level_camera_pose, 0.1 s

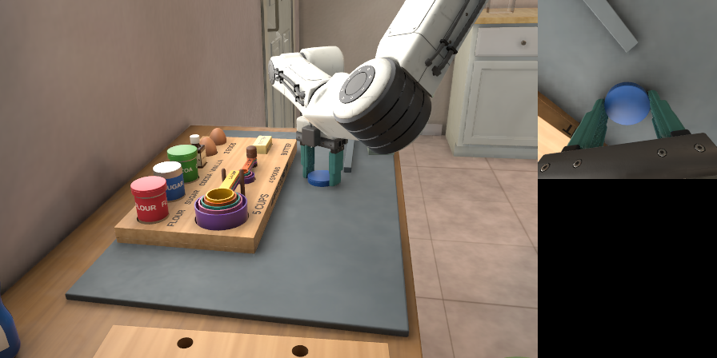R 95 409 914, 1 100 0, 75 0 -67, 57. Base. Camera 436, -2 41 91, 100 4 0
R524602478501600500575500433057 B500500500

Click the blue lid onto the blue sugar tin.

R523601478500600500575500433051
